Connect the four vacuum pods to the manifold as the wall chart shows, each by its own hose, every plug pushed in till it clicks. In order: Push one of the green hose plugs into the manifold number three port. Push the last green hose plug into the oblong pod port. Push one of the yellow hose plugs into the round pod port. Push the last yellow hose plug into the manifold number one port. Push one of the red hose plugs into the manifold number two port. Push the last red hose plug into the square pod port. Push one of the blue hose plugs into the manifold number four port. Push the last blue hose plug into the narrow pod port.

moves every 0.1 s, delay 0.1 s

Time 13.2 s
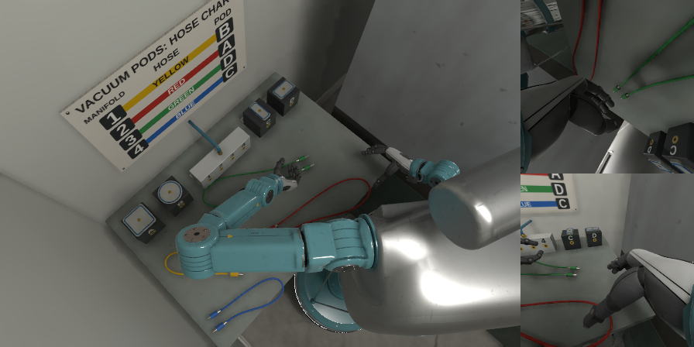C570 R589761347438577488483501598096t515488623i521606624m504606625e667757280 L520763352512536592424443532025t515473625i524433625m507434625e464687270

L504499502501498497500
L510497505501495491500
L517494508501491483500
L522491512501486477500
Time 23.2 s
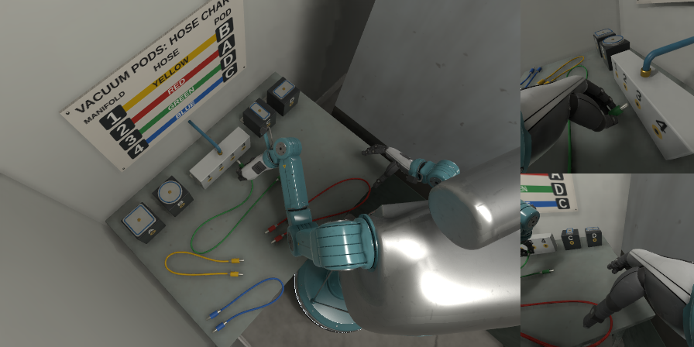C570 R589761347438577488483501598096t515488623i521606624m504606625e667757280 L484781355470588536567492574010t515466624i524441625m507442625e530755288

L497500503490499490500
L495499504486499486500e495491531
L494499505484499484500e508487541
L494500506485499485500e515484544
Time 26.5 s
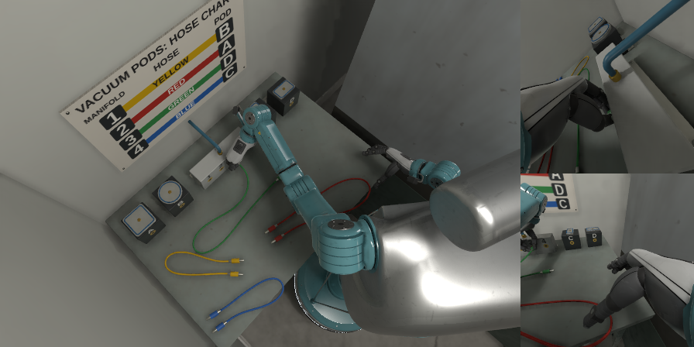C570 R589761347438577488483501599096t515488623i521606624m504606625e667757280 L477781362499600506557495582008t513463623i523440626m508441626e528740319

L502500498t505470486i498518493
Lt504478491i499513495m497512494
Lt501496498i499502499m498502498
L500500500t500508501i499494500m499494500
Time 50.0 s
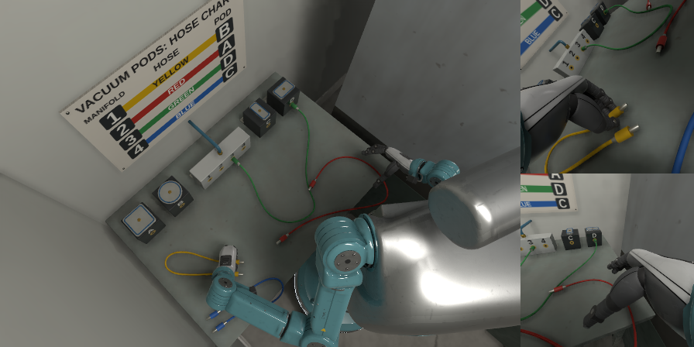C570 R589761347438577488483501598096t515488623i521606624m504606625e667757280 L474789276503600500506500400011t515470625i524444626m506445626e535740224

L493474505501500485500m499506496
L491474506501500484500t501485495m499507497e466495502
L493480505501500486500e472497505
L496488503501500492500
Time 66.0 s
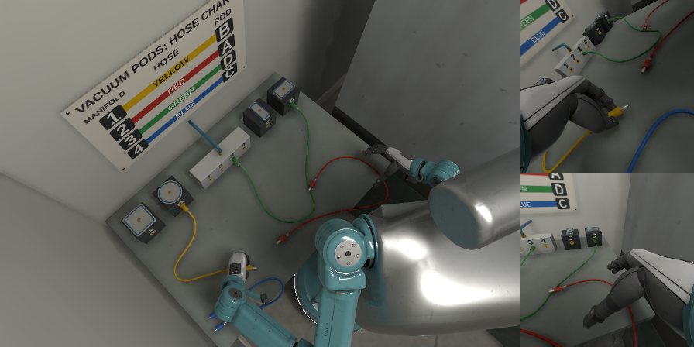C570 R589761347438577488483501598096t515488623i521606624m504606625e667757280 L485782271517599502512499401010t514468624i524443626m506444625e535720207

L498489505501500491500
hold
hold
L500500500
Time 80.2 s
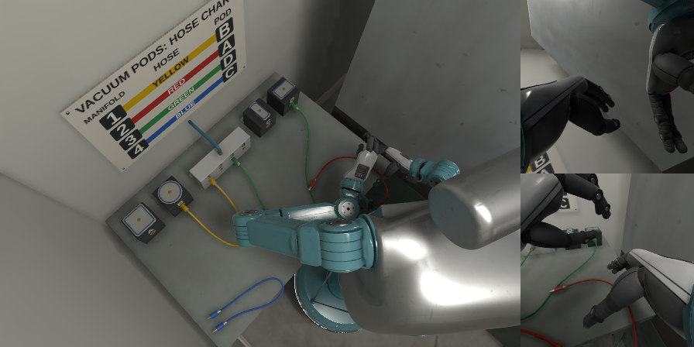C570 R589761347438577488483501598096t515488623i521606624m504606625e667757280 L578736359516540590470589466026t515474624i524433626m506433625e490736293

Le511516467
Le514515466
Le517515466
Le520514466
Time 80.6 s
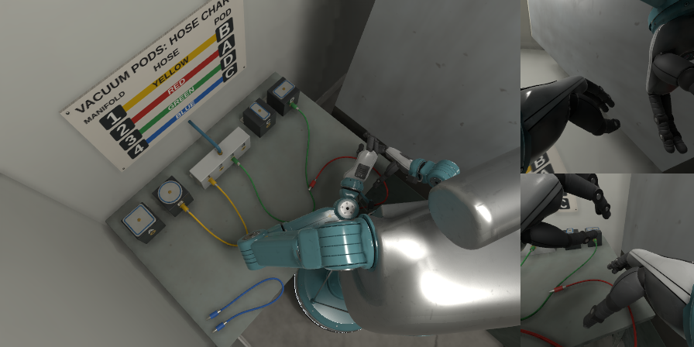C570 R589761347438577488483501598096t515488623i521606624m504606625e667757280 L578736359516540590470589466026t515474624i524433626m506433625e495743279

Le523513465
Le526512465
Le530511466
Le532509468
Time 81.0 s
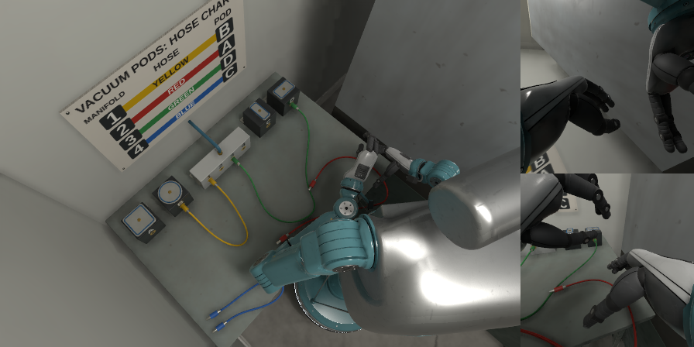C570 R589761347438577488483501598096t515488623i521606624m504606625e667757280 L578736359516540590470589466026t515474624i524433626m506433625e504748264

Le523505479
hold
hold
hold
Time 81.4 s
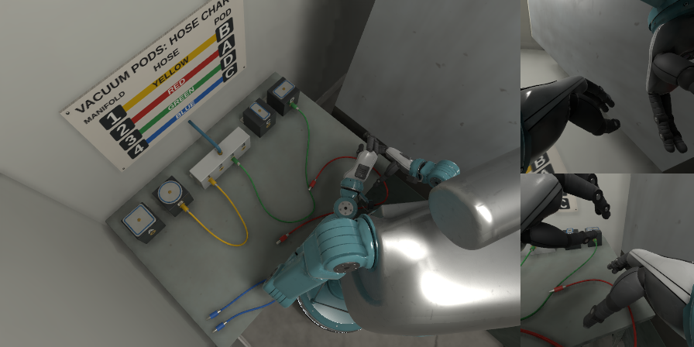C570 R589761347438577488483501598096t515488623i521606624m504606625e667757280 L578736359516539590470589466026t515474624i524433626m506433625e513751255

R500497500 L500497500e511499492
R500489500e497490497 L500489500e528494480
R500481500e495482496 L500481499e540486474
R500479499e495478495 L500478499e539481477
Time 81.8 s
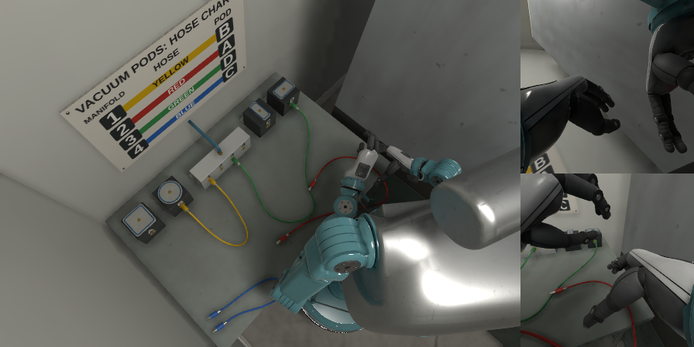C570 R589758347438577488483501598096t515488623i521606624m504606625e666755280 L578733359516539590470589466026t515474624i524433626m506433625e518750251

R500482500e497480496 L500481500e532480483
R500488500e497486497 L500488501e522486490
Re498495498 Le512495495
R500500500
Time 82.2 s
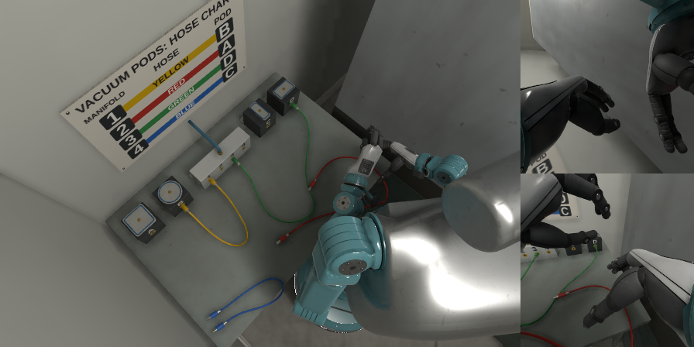C570 R589751347438577488483501598096t515488623i521606624m504606625e665747278 L578726359516539590471589466026t515474624i524433626m506433625e532742244

hold
hold
L500500500
hold
B500501503
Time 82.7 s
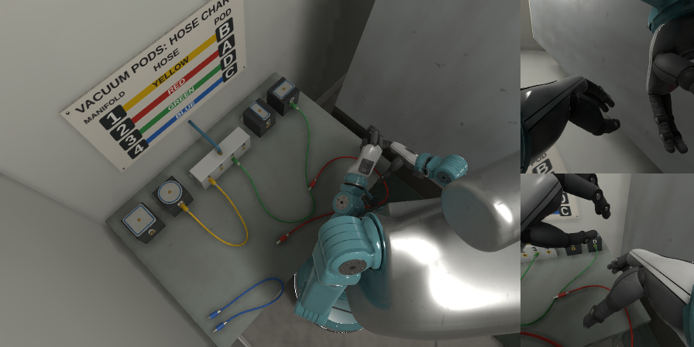C570 R589751347438577488483501598096t515488623i521606624m504606625e665747278 L578726359516539590470589466026t515474624i524433626m506433625e532742243

B500502509
B501504517
B502507524
B502509531
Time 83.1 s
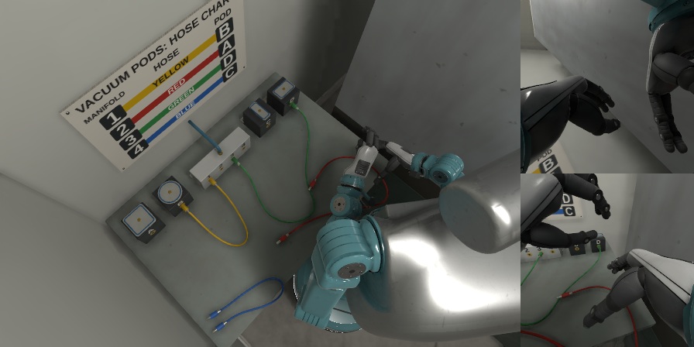C570 R586751347438577486480501598096t515488623i521606624m504606625e663747280 L575726358514539591471589466026t515474624i524433626m506433625e532742242

B502510538
B502511544
B502513550
B503514555
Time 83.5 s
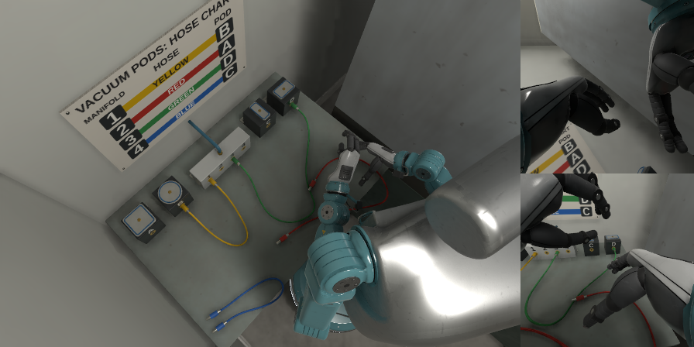C570 R570751345440577478467501594096t515488623i521606624m504606625e657747287 L557726354501539592476589462026t515474624i524433626m506433625e531742234

B503516560
B503517565
B503518569
B503519573
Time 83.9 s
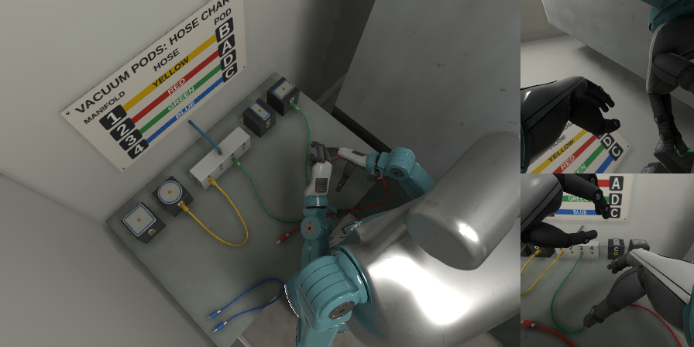C570 R548751338446577467449501586096t515488623i521606624m504606625e645747298 L534726345484539590484589458026t515474624i524433626m506433625e531742222

B503520576
B504521578
B504521580
B503521581
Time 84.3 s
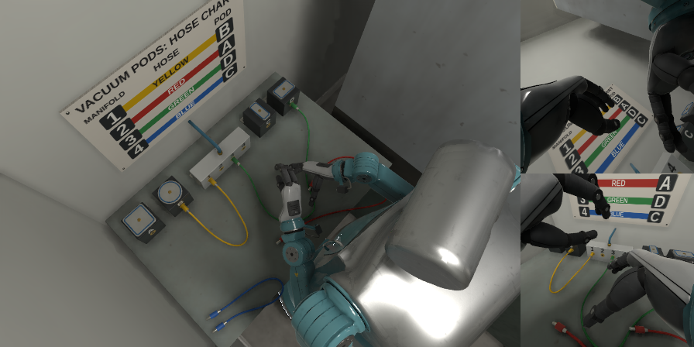C570 R524751324455577455430501572096t515488623i521606624m504606625e628747308 L508726327463539584494589455026t515474624i524433626m506433625e534742208

B503521581
B503521581
B504521580
B504521579
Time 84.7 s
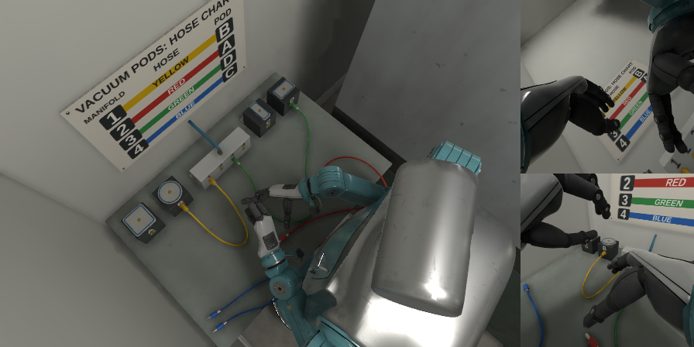C570 R502751303468577445415501552096t515488623i521606624m504606625e607747313 L486726302443540572506589456026t515474624i524433626m506433625e542742193

B503520577
B503519574
B503519570
B503518567
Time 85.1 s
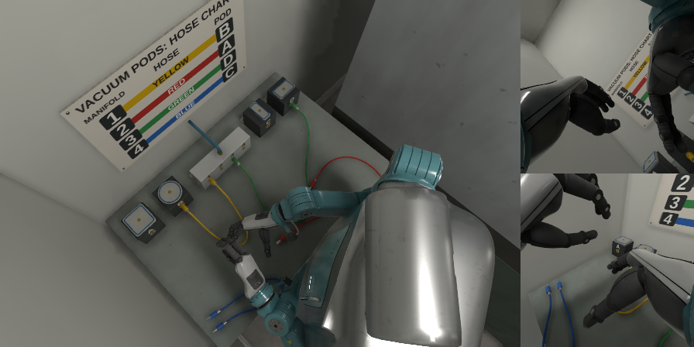C570 R488751279482577439405501530096t515488623i521606624m504606625e586747314 L472726274427539556516589458026t515474624i524433626m506433625e552742182

B503516563
B503515558
B503514552
B502512546
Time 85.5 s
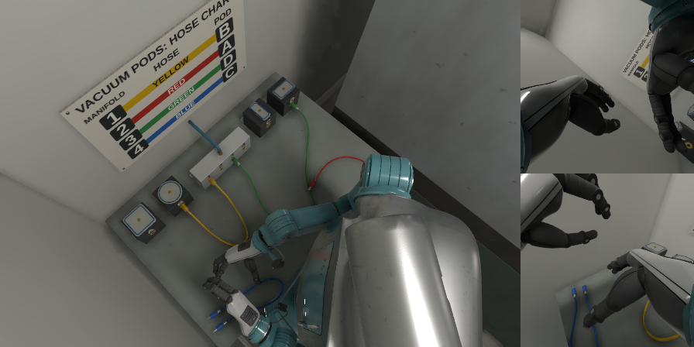C570 R480751257494577437401501512096t515488623i521606624m504606625e570747310 L466726250418539542524589462026t515474624i524433626m506433625e562742174

B502510540
B502509533
B502507527
B501505520
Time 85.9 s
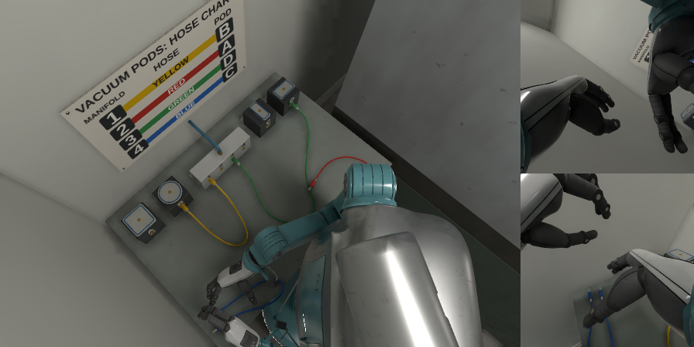C570 R478751244501577437400501500096t515488623i521606624m504606625e560747307 L464726235414539532528589465026t515474624i524433626m506433625e570742170

B501503513
hold
hold
hold
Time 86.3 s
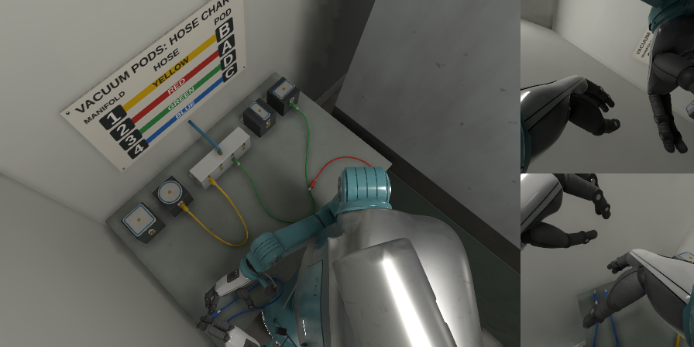C570 R477751240503577437400501497096t515488623i521606624m504606625e556747305 L464726230413539529529589466026t515474624i524433626m506433625e572742169

hold
hold
hold
Ri501500500
Rm501500500
Ri502500500m502500500
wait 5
R501499505501497500500t500504501i501493501m500496500e494499511
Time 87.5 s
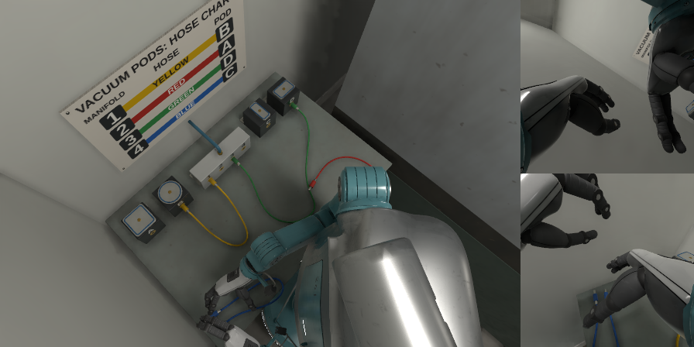C570 R477751240503577437400501497096t515488623i523606624m506606625e556747305 L464726231413539529529589466026t515474624i524433626m506433625e572742170

R503498512502493500500t500509501i501487501m500490500e487498526
R506497522504488499500t500511501i500486501m500488500e479494542
R509496531506482499500t500513500i500488500m500488500
R512494541509476499500t500512500i500489500m500488500
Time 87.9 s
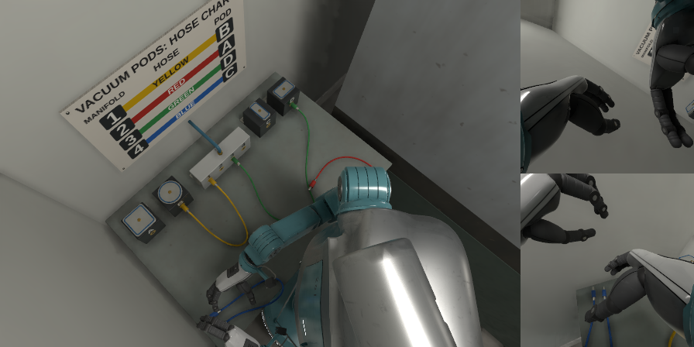C570 R479751245509579440401502487084t515496624i524593626m506597625e551746315 L464726231413539529529589466026t515474624i524433626m506433625e572742169

R515492548510471500500t500512500i500489500m500488500
R516491552511468501500t500513500i500489500m500488500
R517492555511467502500t500512500i500488500m500488500
R518492555511467503500t500510500i500488500m500488500e493465545
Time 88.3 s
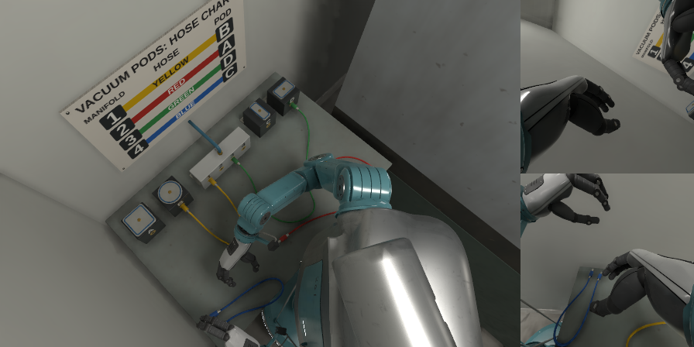C570 R486748265529587460413506451055t515511624i524579626m506583625e542736339 L464726231413539529529589466026t515474624i524433626m506433625e572742169

R519491555510467505500t500509500i500494500m500488500e499466538
R520491555510467506500t500509500i500495500m500495500e504466534
R521493555510466507500t500503500m500496500e508465532
R521493555509466508500t500504500e514464529
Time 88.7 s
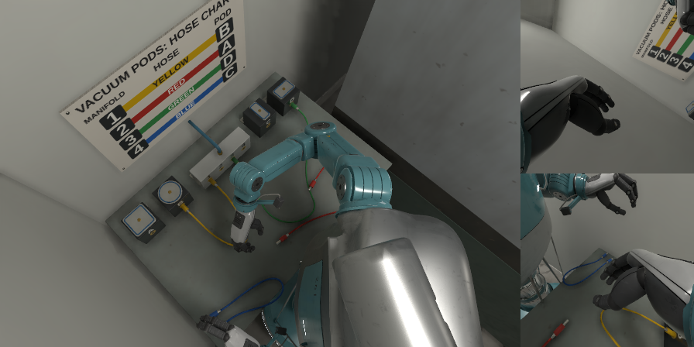C570 R494745289534593489445511418031t515523625i524569626m506569625e542722357 L464726231413539529529589466026t515474624i524433626m506433625e572742170

R521492556507467508500t500502499i500497499m500497499e520463527
R522492556506467509500t500509498i499495499m500495499e526462523
R523493556505466510500t500501500i500501500m501500500e531469516
R524495555504466510500i500502501
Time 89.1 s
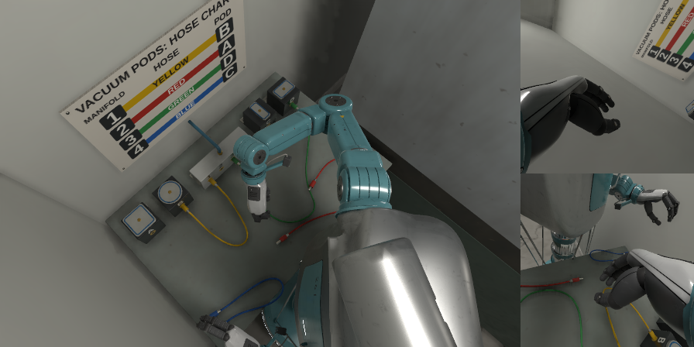C570 R502742313521597513487516402022t515528624i524565625m506566625e551706368 L464726231413539529529589466026t515474624i524433626m506433625e572742169

R525498552503467509500e538490501
R527506545502469506500i500501500e536488499
R529514537501470503500e532487498
R532525526501471500500e528491496
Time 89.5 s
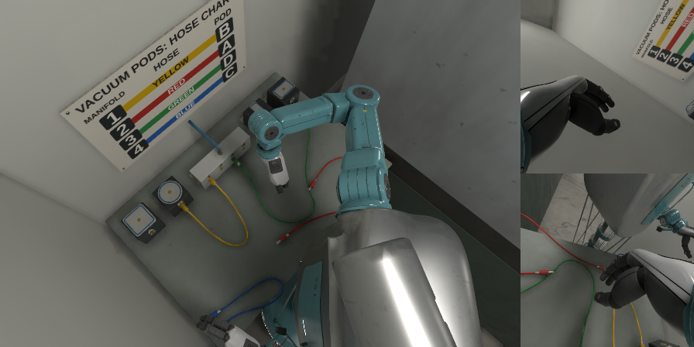C570 R512741335499598521530520407025t515527624i524567626m507567625e567701369 L464726231413539529529589466026t515474624i524433626m506433625e572742169

R535534516502472497500
R537541508503474494500
R539545502503477493500
R539543500503480494500
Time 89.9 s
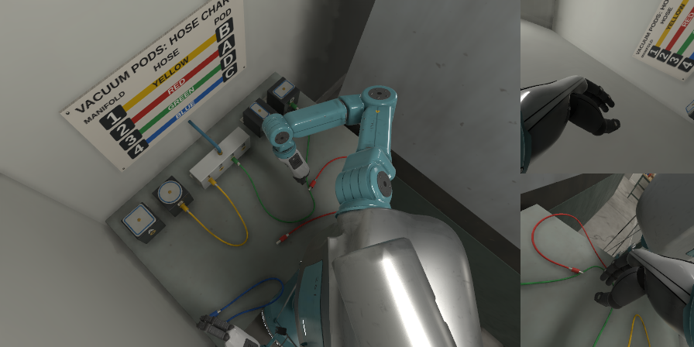C570 R524752342493598520562520424025t515527624i524567625m507567625e577699367 L464726231413539529529589466026t515474624i524433626m506433625e572742169

R538537499502484495500e517501492
R533529499502489497500e517503490
R526522499502493498500
R519514500
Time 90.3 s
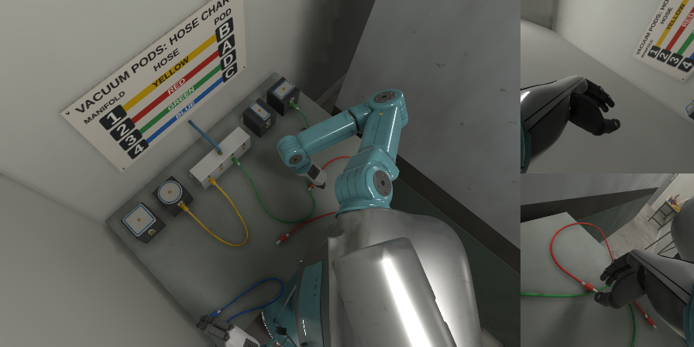C570 R541770342495597522582517445025t515527624i524567625m507567625e584699364 L464726231413539529529589466026t515474624i524433626m506433625e572742169

R512507500
R506503500500500500500
hold
hold
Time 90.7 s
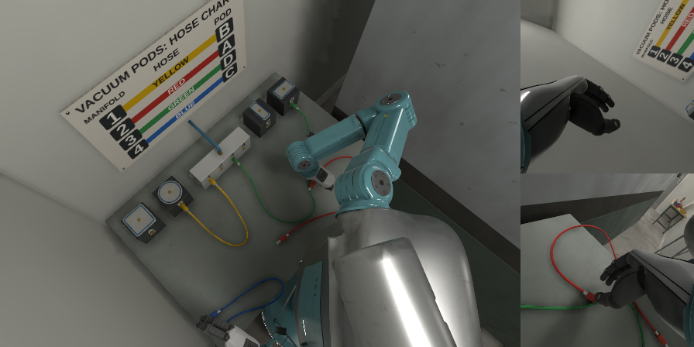C570 R547774342495597523584517448025t515527624i524567625m507567625e588698362 L464726231413539529529589466026t515474624i524433626m506433625e572742169

hold
R499509503493500499500
R499518507486500498500
R499525509482500498500
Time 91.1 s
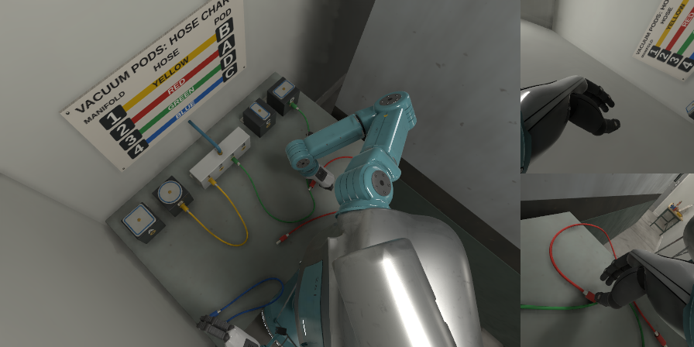C570 R547776343496598519584514448025t515527624i524567625m507567625e587698362 L464726231413539529529589466026t515474624i524433626m506433625e572742169

R499528509483500499500
R500525506489500499500
R500519502
R500512499
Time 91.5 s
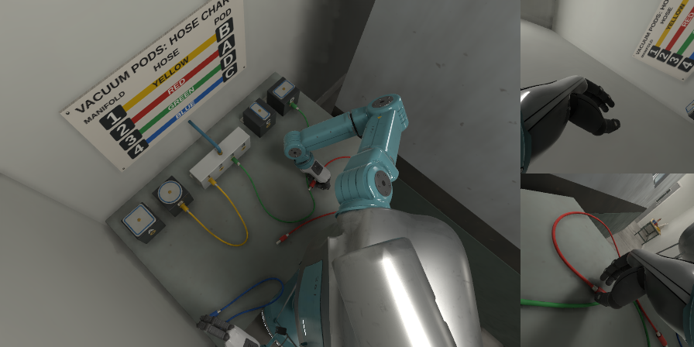C570 R547788345498600496584499446025t515527624i524567625m507567625e584702362 L464726231413540529529589466026t515474624i524433626m506433625e572742169

R501507499t500503500i500497500m500497500
R501504500t500505500i500495500m500495500
Ri500495500
Rt500505500i500494500m500495500
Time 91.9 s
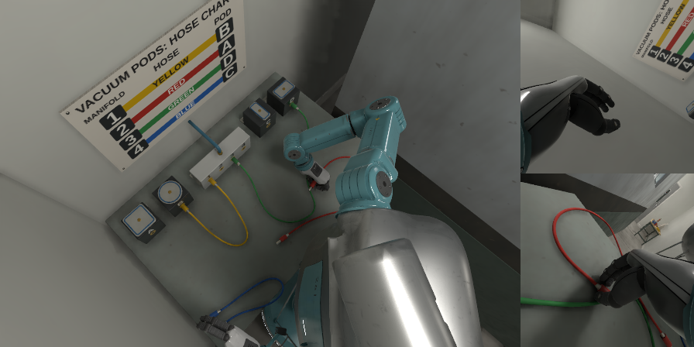C570 R547790345498600497584499446020t515529625i524565626m507564625e583704362 L464726230413539529529589466026t515474624i524433626m506433625e572742169

Rt500505500i500493500m500495500
Rt500505500i500493499m500495500
Rt500500499i500492499m499500500
Rt500499499i500492499
